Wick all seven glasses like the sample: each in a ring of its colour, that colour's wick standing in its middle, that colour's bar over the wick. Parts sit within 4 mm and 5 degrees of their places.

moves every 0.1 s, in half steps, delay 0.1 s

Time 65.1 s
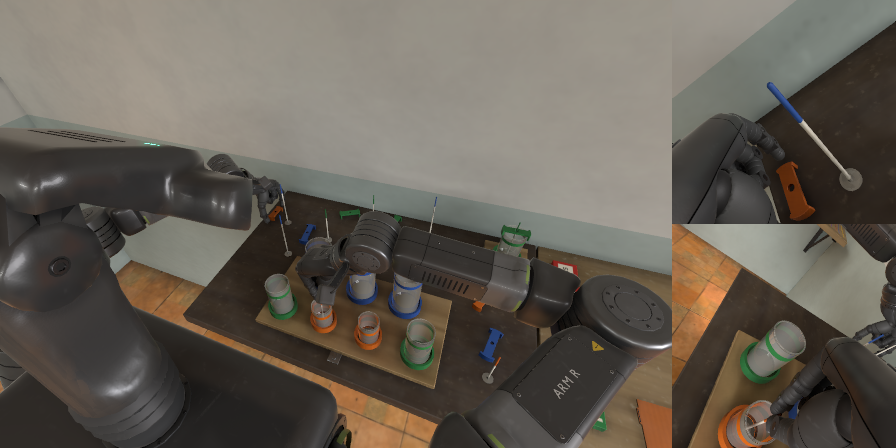C543 R481640352497600500416498554000t515536625i517550625m507544573r490540564l479539558e574597308 L442661445508600496457500410045t515494624i515412625m507456574r490460566l478461559e366614374

Rt500499500 Lt500495500i500506500
Rt500499500i500503501 Lt500496500i500506500
Rt500498499i499504501 Lt500496500i500505500
R502496496t500498499i499505501 Lt500497500i500505500
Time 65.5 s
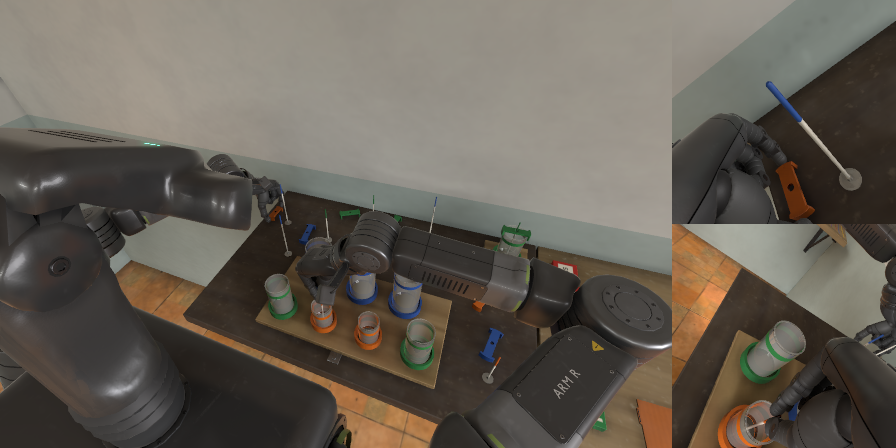C543 R481640352497600500416498554000t514534625i517550625m507544573r490540564l479539558e574597308 L442661445508600496457500410035t515488624i515420625m507456574r490460566l478461559e366614374

R503480498500502500500t500493500i498512501m500500501r500500501l500500501 Lt500501500i500501500
R506460501500504500500t500496500i498512500 Lt500497500i500504500
R517440515500510500500t501499500i499509500r500500501 Lt500493500i501506500m500500497r500500497l501500497
R533434529501516502500t501503500r500500501
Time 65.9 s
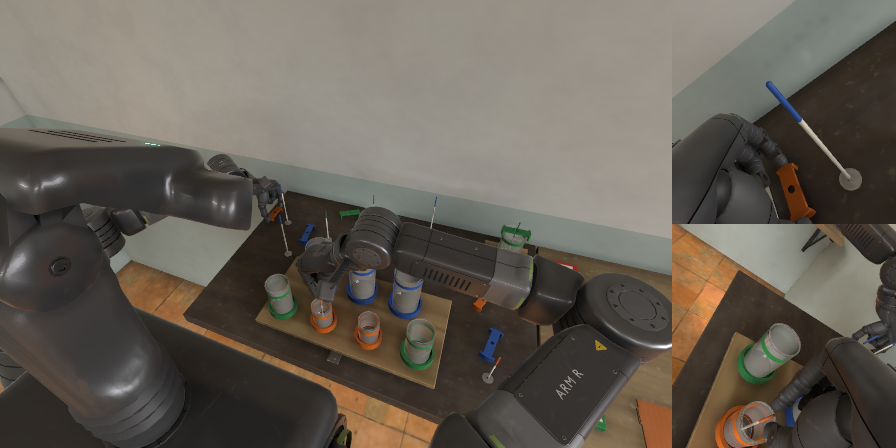C543 R481636353497600500417498555007t514529624i516558627m507544573r490540565l478539559e574595308 L442661445508600496457500410033t515488624i515423625m507456574r490460566l478461559e366614374

R554444546501520502500 Lt500491499i500507499m500500497r500500497
R571462559501520502500t500502500 L503494498i500508499m500500497r500500497l500500498
R578478566502520499500e511492481 L503478498m500500497l500500498
R580488569503520501500e511494481 L502456499m500500497r500500497l500500498
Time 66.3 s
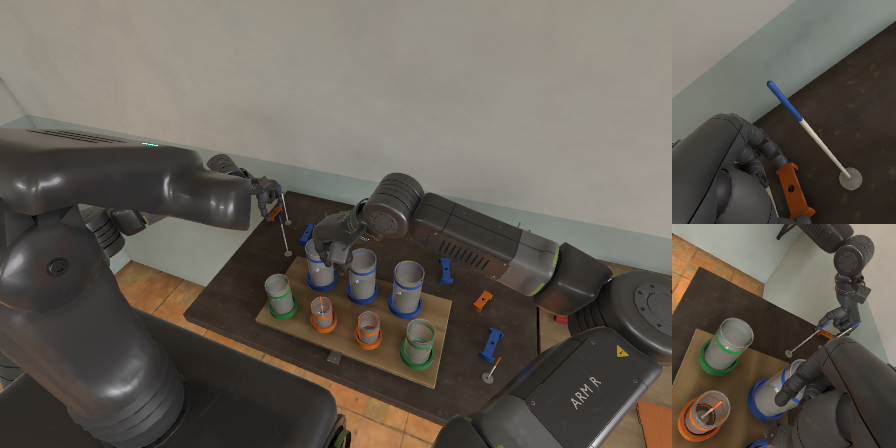C543 R491625362496600501424497565006t515532624i515561626m507544574r490540566l478539559e576591305 L442661445508600496457500410031t515486624i515423625m507456570r490460562l479461556e366614374

R579490568503520501500 L499428498m500500497l500499498
R579492568503522501500 L499404498
R579492568502522499500 L501390497m500499498r500499499l500499498
R577492567502520499500 L501390494500502500500
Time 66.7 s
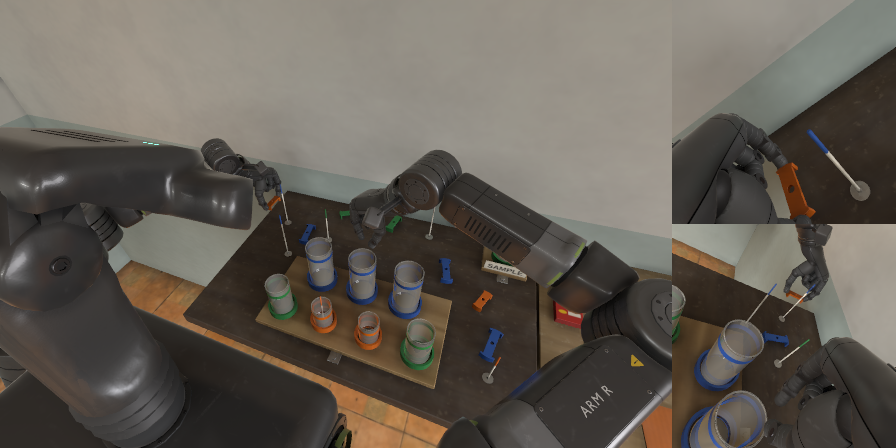C543 R508623377496600503435495576006t515532624i515561626m507544574r490540566l478539559e578591302 L442647445509600497457501410031t515486624i515423625m507456566r490460559l479460554e366609375

R578492569503520501500 L504394488500514500500e509458511
R578492569503522501500 L509404477498526501500m500500499r499499499e508460509
R578492566502522499500 L520422456500534500500
R577490567502520499500e485492521 L529444434500536500500
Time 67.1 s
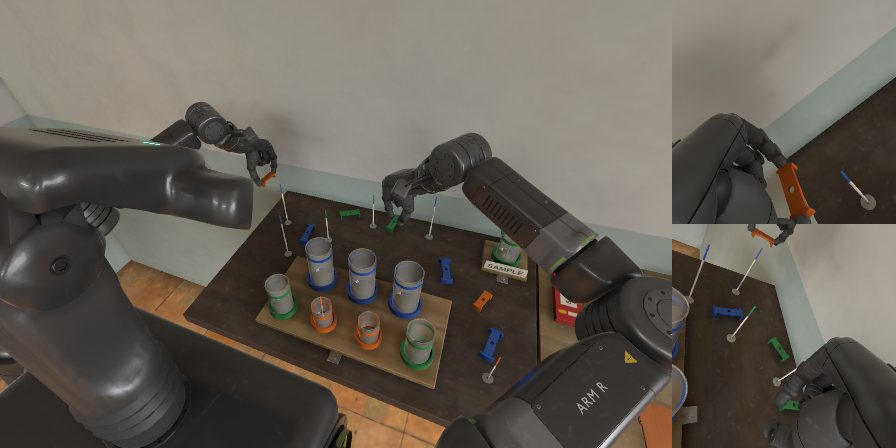C543 R524622392496600504447495585006t515532624i515561626m507544574r490540566l478539559e577591304 L442626443508600496449500414032t515486624i515423625m507455565r490459558l478459552e367601377

R578490569504520500500 L533468419500538500500
R577490567504520500500 L537484414500538500500
R573494562502520499500 L538496411500538500500
R565498556502518499500 L538502411498538501500
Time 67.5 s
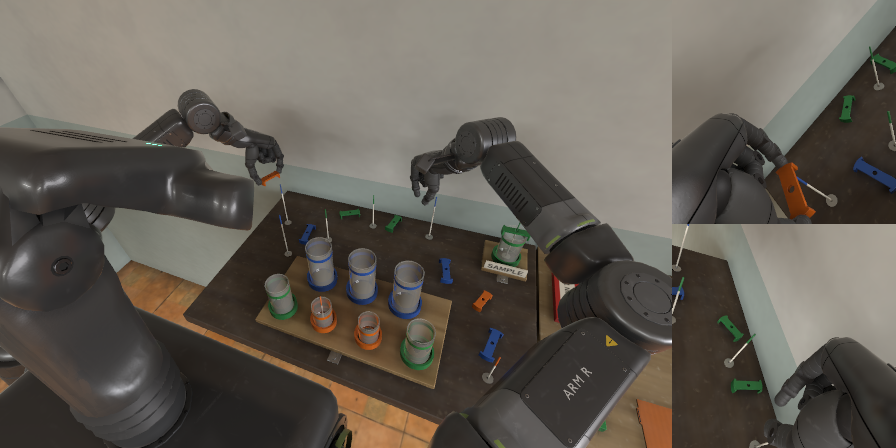C543 R540620406497600506460494591006t515532624i515561626m507544574r490540566l478539559e573590309 L449618428506600494428501430032t515486624i515423625m507455564r490458558l478459552e366600377

R545510540502514499500 L538508411498538501500
R526518521502510499500 L538508411500536500500
R510514508 L538506411499536498500
R503504501502502499500 L540506410499538498500e510504505
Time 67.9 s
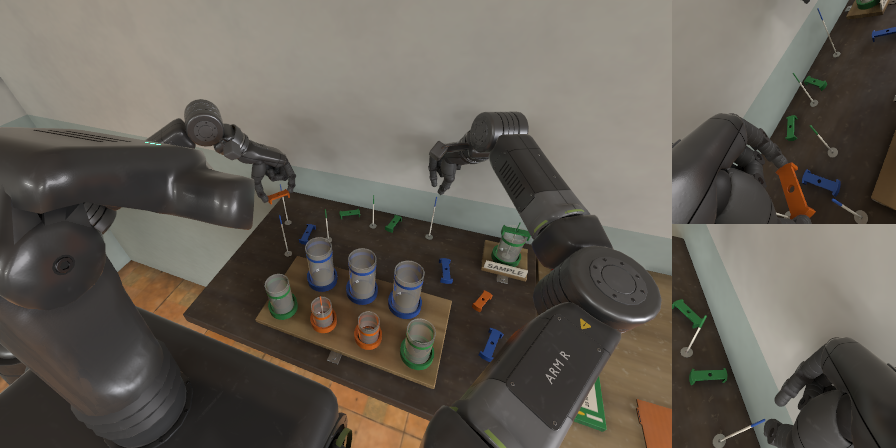C543 R550622416497600506469494595006t515532624i515561626m507544574r490540566l478539559e569591314 L457620410504600493412500452032t515486624i515423625m507455564r490458558l478459552e366601377

L538506411500538500500
L538506411500538500500
L538508411498538501500
L538508411498536501500
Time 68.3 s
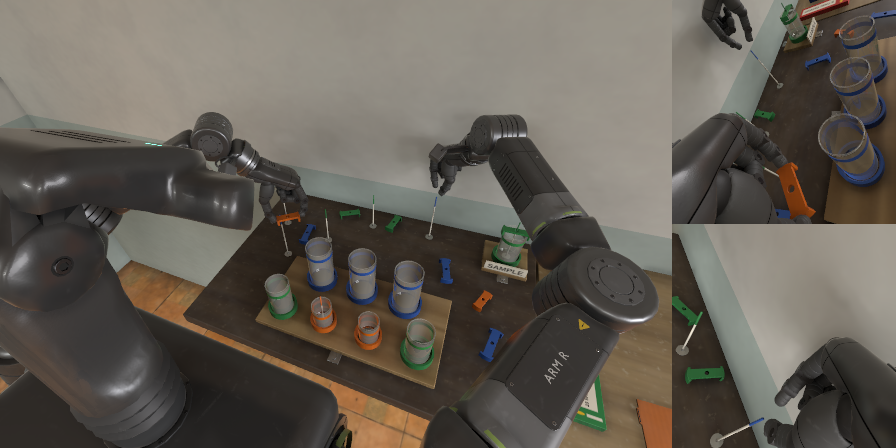C543 R551623416498600507470493595006t515532624i515561626m507544574r490540566l478539559e569591314 L465622391502600492403500478032t515486624i515423625m507455564r490458558l478459552e369603378

L538506411500536500500
L536506412499538498500
L538508411499538498500
L538508411500538500500
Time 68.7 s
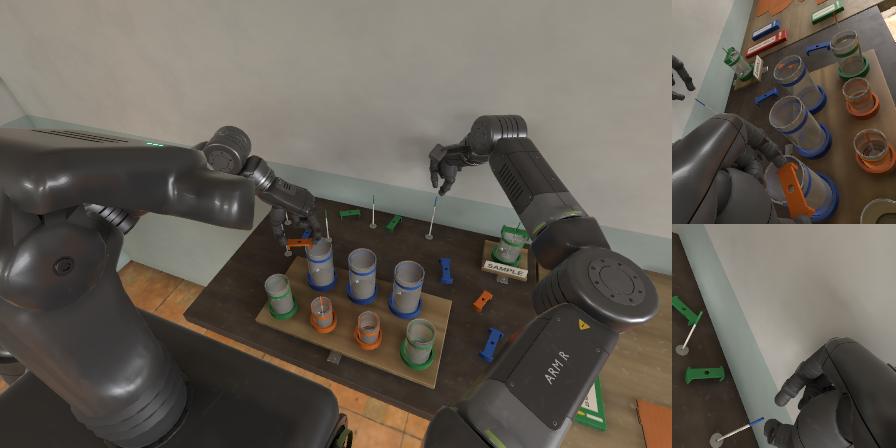C543 R551623416498600507470493595006t515532624i515561626m507544574r490540566l478539559e569592314 L472623373500600492400500504032t515486624i515423625m507455564r490458558l478459552e377605381

L536508415500536500500
L533512422500534500500
L523520443500526500500
L513524465500520500500
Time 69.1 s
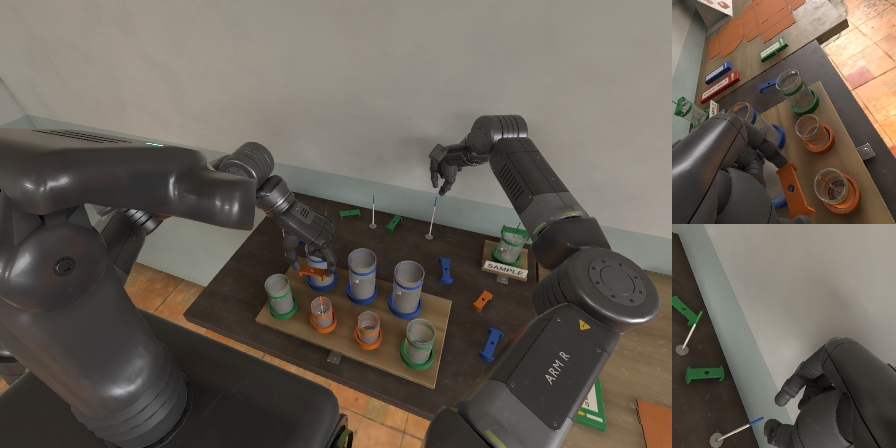C543 R551623416498600507470493595006t515532624i515561626m507544574r490540566l478539559e569591314 L480626356498600492405500530032t515486624i515423625m507455564r490458558l478459552e389607384

L505516485e507506500
hold
L497498499499500498500
L497498499
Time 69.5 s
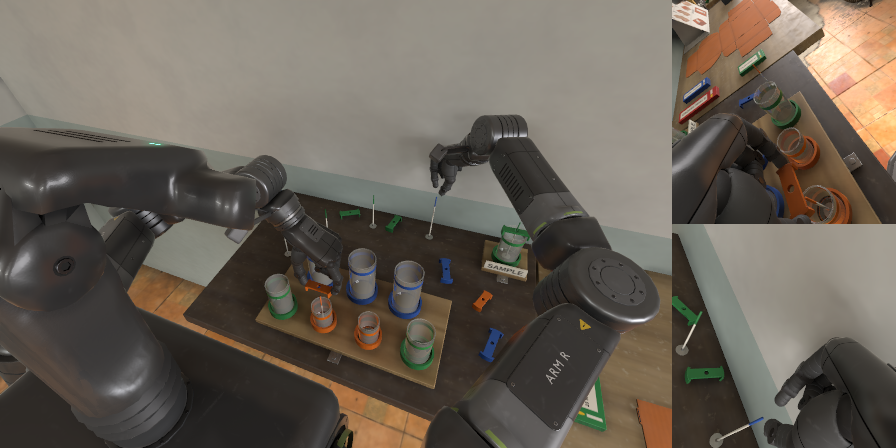C543 R551623416498600507470493595006t515532624i515561626m507544574r490540566l478539559e569591314 L482630352497600493408500539032t515486624i515423625m507455564r490458558l478459552e392608384

hold
hold
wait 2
R496498498 L497500499
hold
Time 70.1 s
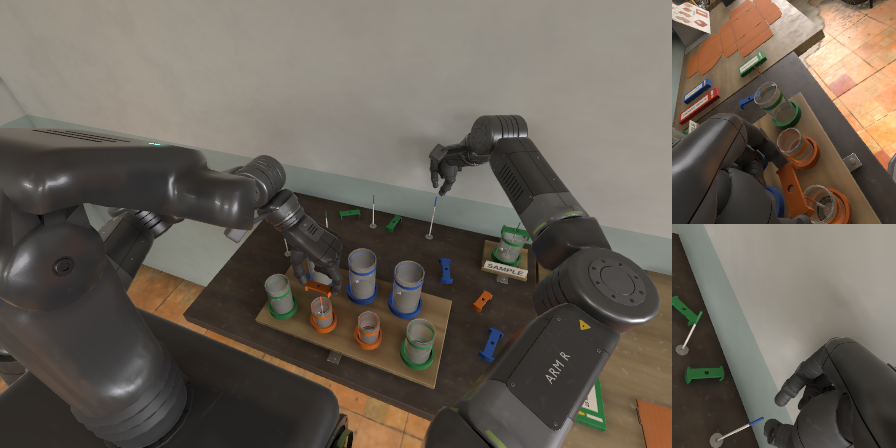C543 R551623416498600507470493595006t515532624i515561626m507544574r490540566l478539559e569591314 L482630352497600492408501539032t515486624i515423625m507455564r490458558l478459552e391609384

hold
hold
R499512498 L499512498
R499526498 L499524498498500501500
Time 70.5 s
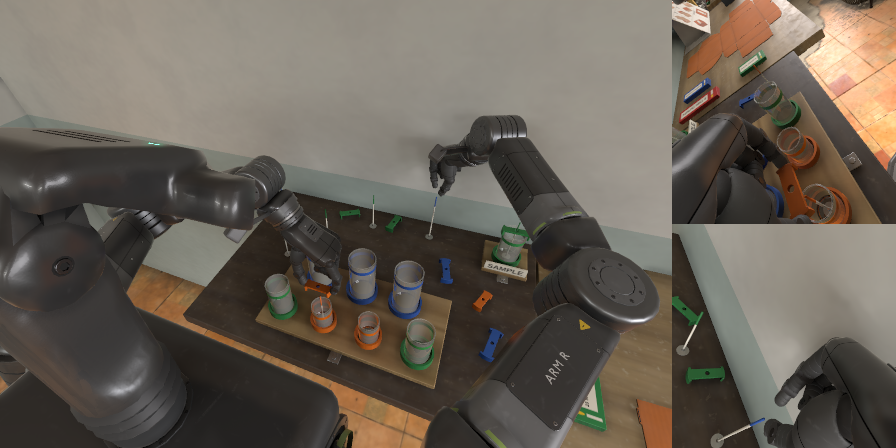C543 R551623416498600507470493595006t515532624i515561626m507544574r490540566l478539559e569591314 L482630352497600492408501539032t515486624i515423625m507455564r490458558l478459552e391609384

R499530498 L499532498
R499526498e502508496 L500530500
R499518498 L497528499
R498510497 L497526499
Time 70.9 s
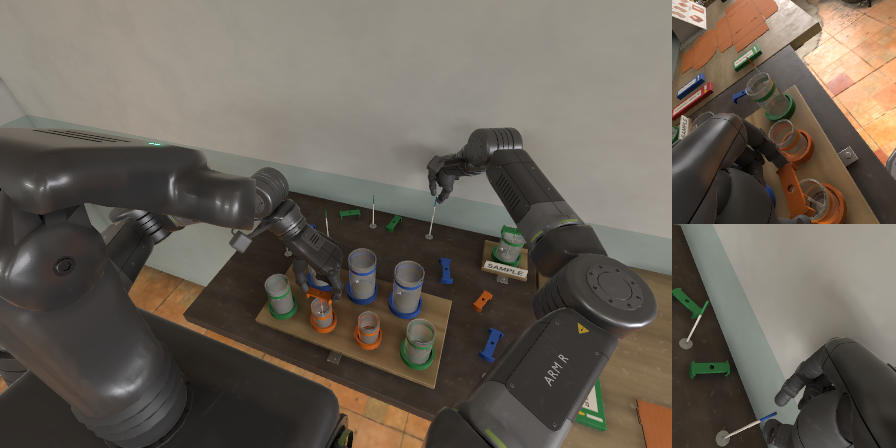C543 R551630416498600507470493595006t515532624i515561626m507544574r490540566l478539559e570594314 L482637352497600491408500539032t515486624i515423625m507455564r490458558l478459552e390612383

R496504498 L499526498
L499524498
R499498498 L499520498
L499518498
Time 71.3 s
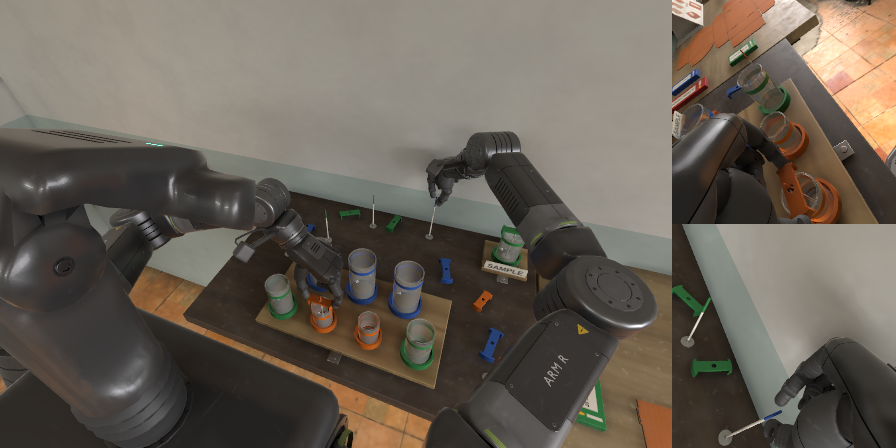C543 R551631416498600507470493595006t515532624i515561626m507544574r490540566l478539559e570595314 L482642352497600491408500539032t515486624i515423625m507455564r490458558l478459552e389616382

L499512498
L499506498
L499502498
hold
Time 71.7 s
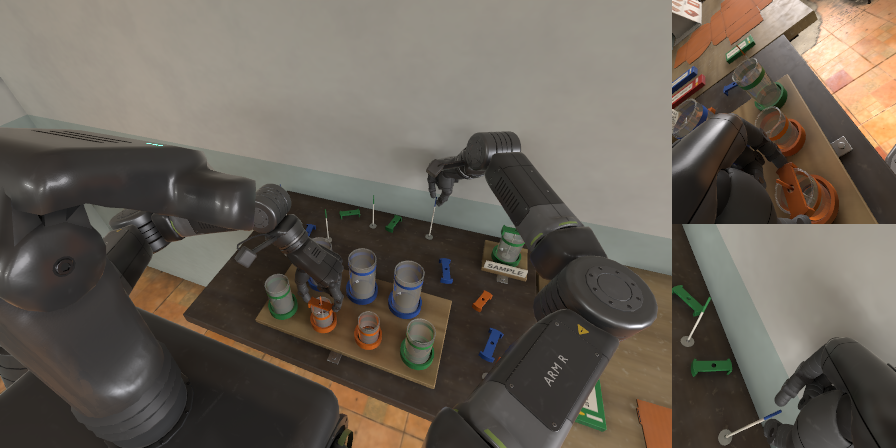C543 R551631416498600507470493595006t515532624i515561626m507544574r490540566l478539559e570595314 L482645352497600491408500539032t515486624i515423625m507455564r490458558l478459552e389617382

hold
Rt500505500i501494500 L499500498t500496500i501504500
L499502498t500501500i500501500
Rt500505500i501493500 Li500499500
Rt500505500i501494499 Lt500501500i500498500
Rt500505500 Lt500502500i500498500
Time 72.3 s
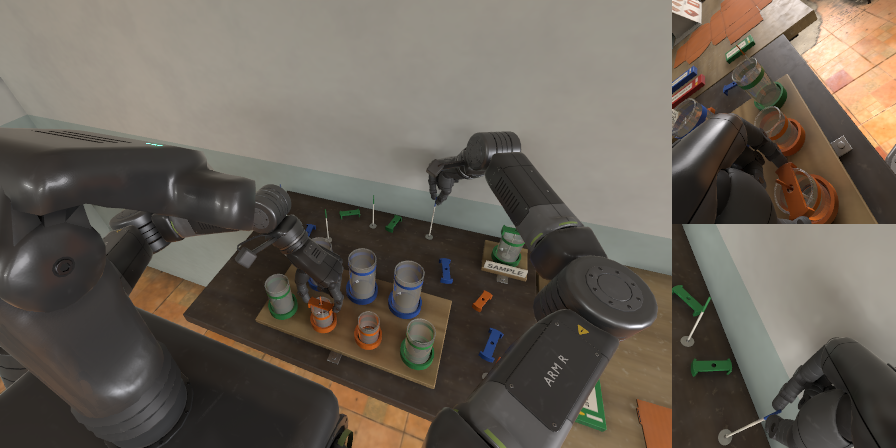C543 R551631416498600507470493595000t515537624i516556626m507544574r490540566l478539559e570595314 L482645352497600491408500539034t515487624i515422626m507455564r490458558l478459552e389617382

Rt500501499i500497499 Lt500503500i500497500
Rr500500499 Lt500504500i500494500m500501504r500500502l500501502
Rm500500499 L499494498m500500506l500501504
Rl501500499 L499476498502498499500t500501500m500501507r500501506l500501503
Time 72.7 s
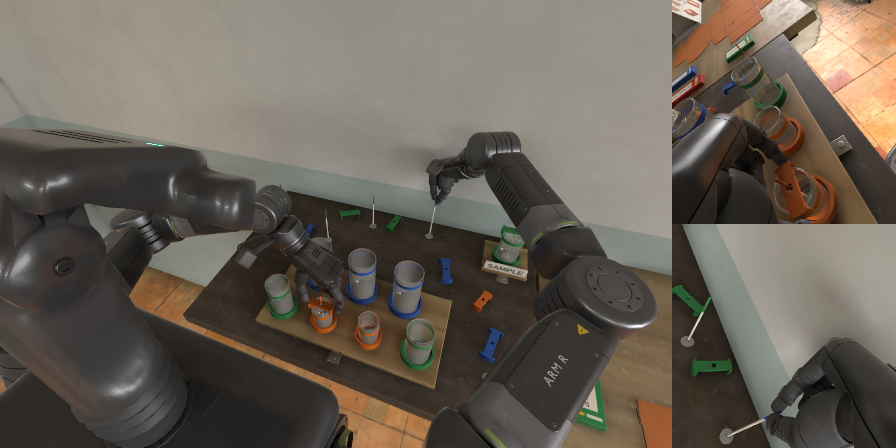C543 R551631416498600507470493595000t515538625i517553626m507544574r490540566l478539559e570595314 L482645352497600491408500539037t515490624i515419626m507455565r490458558l478459552e389618382

R499494498 L499452503502494499500m500500505
R498478497 L499430520502488499500m500500503r500501505l501500502
R496458493500498500500 L498420542502482496500m500500502r500500502
R486434485500496500500 L498430570502480496500r500500502
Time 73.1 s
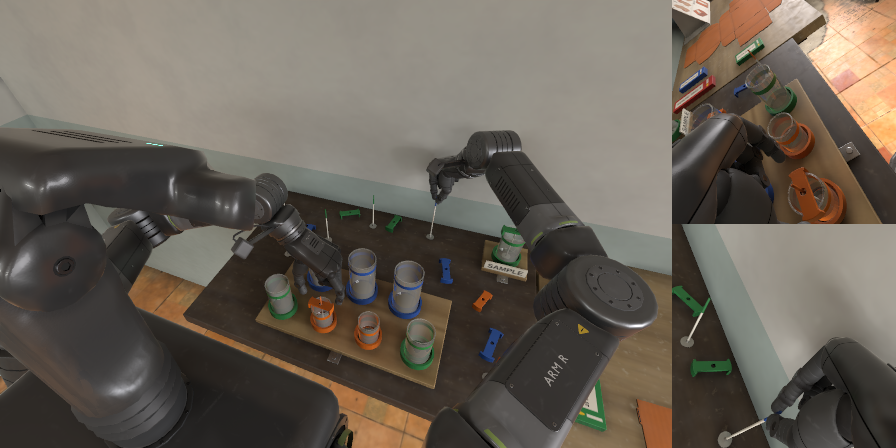C543 R551630416498600507470493595000t515537624i516553626m507544573r490540565l479539558e570594314 L482637354498600492406501535041t515491624i515415626m507456573r490460564l478461556e389613383

R472420475500494500500 L497450592502478496500l500500502e484468501
R458416461500494500500 L499472605502476496500
R445426448500494500500 L498486608505476497500
R436440437500494500500e518472472 L499496610505478497500
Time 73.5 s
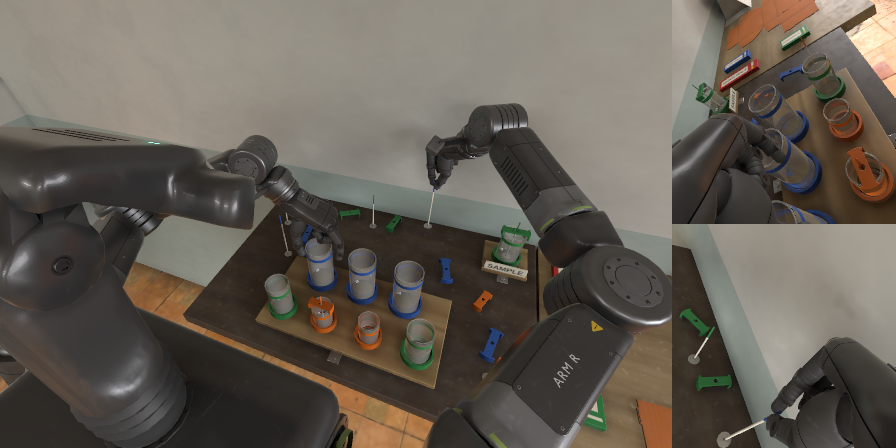C543 R546615411498600507467493594000t515537624i516553626m507544573r490540565l479539558e571587312 L482626372502600493402503519041t515491624i515415626m507457574r490460566l478461559e386607383

R433450433500494500500e517470470 L499498610505478497500l501500501
R428458430500494500500 L500502612505478497500
R427462431500492500500 L501500609505478497500
R425466427498492501500 L500504603505478497500
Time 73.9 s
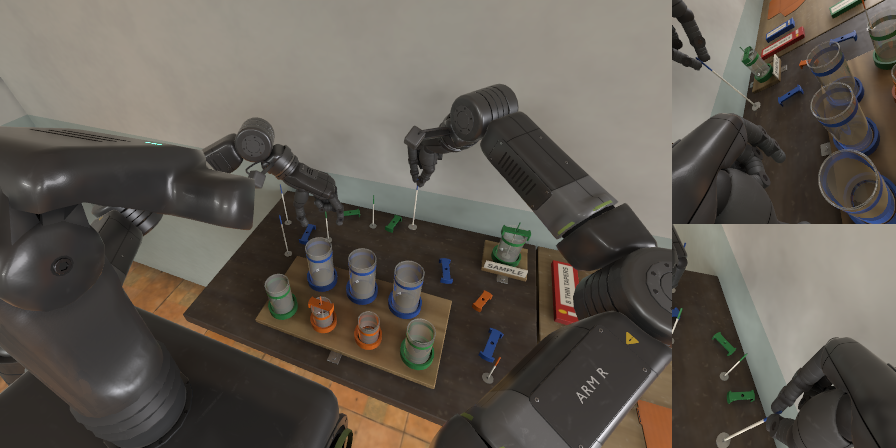C543 R532604398498600507463492593000t515537624i516553626m507544573r490540565l479539558e575582305 L482626395505600497400505504041t515491624i515415626m507457574r490460566l479461559e386606383

R426466429498494501500 L499504591506480498500
R426466429498494501500e500472488 L499514565504484500500
R427466431500492500500 L499522536503488498500
R431468433 L500518514
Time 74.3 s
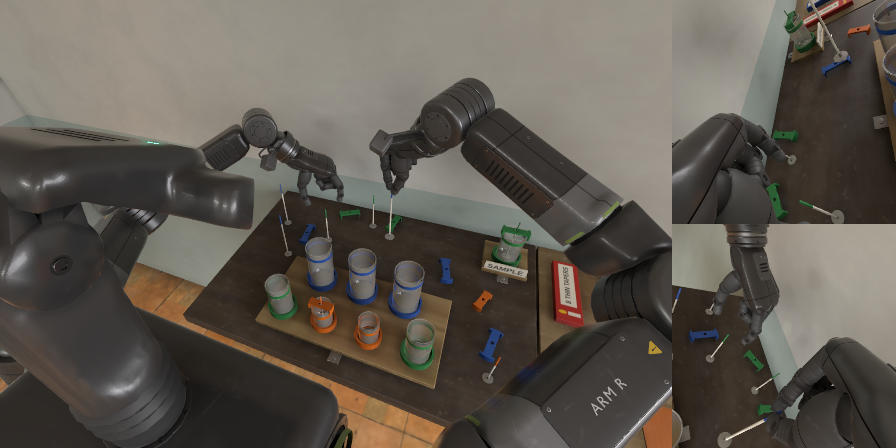C543 R516598384497600507459493591000t515537624i516553626m507544573r490540565l479539558e576577302 L482627415506600500401506490041t515491624i515415626m507457574r490460566l479461560e389606384

R439476442498494501500 L499506503
R456494457
R475512476498496501500
R491512489
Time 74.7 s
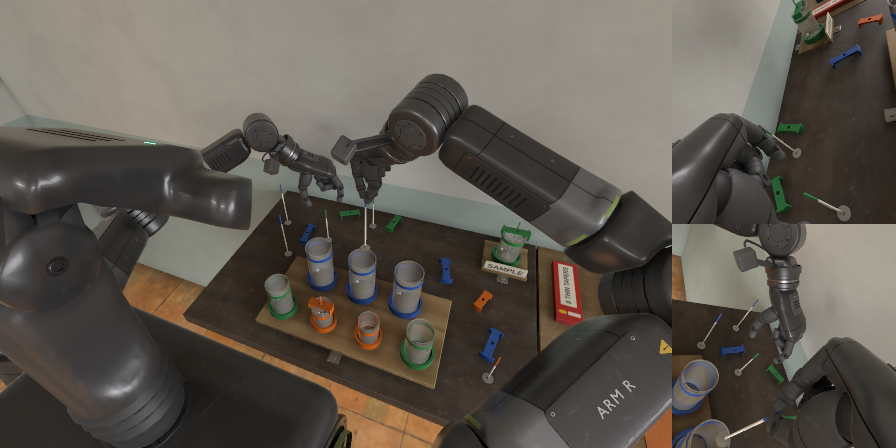C543 R504593372497600507455493589000t515537624i516553626m507544573r490540565l479539558e575573301 L482630417507600501401507487041t515491624i515415626m507457574r490460566l479461560e388608384

R497504495
hold
hold
hold
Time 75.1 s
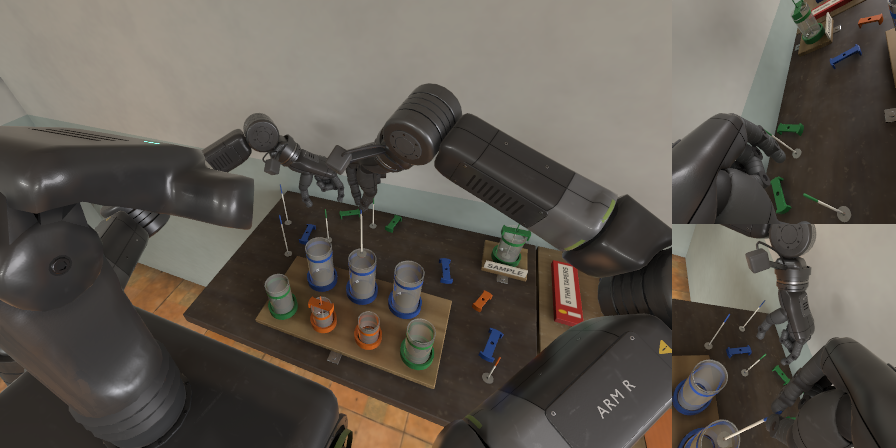C543 R503595371497600506454493589000t515537624i516553626m507544573r490540565l479539558e575574301 L482630417507600501401507487041t515491624i515415626m507457574r490460566l479461560e389608384

hold
R502510499501500502500 L499506498t500495500i500505500
R504526500502500503500 L499512498t500489500i500511500
R503548498502500503500 L501516497t500489500i500512500
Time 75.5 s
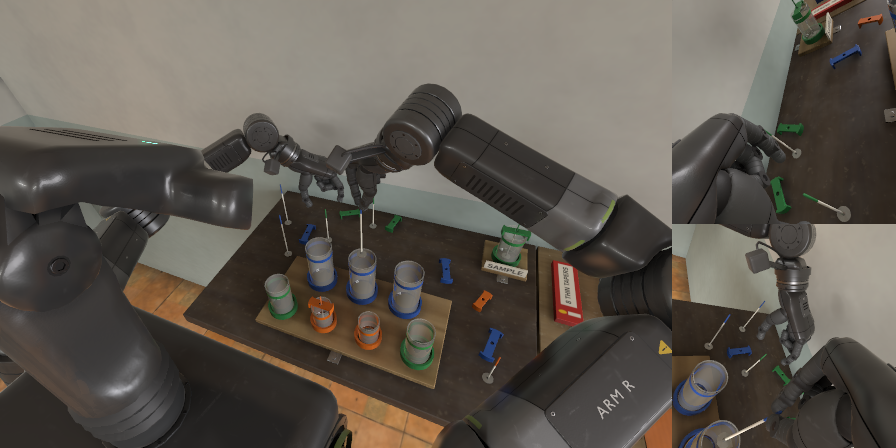C543 R503596371496600506454493589000t515537624i516553626m507544573r490540565l479539558e575574301 L482631417507600501401507487039t515490624i515416626m507457574r490460566l479461560e388608384

R501566497e514528489 L501514497t500490500i500512500
R500578496 L499514498t500491500i500513500e498500501
R499578498 L499512498t500491500i500506500
R499576498 L499508498t500491500i500506500
